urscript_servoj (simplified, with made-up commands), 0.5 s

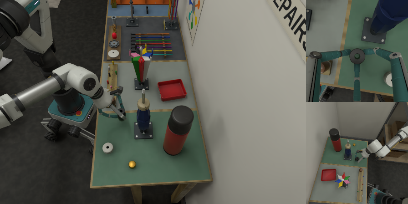R joints 100 67 -105 134 71 -65 160, 537 -212 78, 31 18 -93, 4 -98 -18, 34, tips 0 -23 199, 20 12 199, -20 12 199. Torso joints 319. Base. Camera 788 -625 911, -13 53 -84, 95 30 4
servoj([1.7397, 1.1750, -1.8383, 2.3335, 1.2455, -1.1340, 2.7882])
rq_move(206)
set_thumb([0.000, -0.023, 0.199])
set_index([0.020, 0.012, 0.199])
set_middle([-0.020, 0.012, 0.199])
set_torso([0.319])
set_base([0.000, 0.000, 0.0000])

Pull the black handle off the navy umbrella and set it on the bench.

servoj([1.6872, 1.1622, -1.9073, 2.3131, 1.1421, -1.0623, 2.8138])
rq_move(228)
set_thumb([0.000, -0.010, 0.195])
set_index([0.005, 0.000, 0.193])
set_middle([-0.005, 0.002, 0.194])
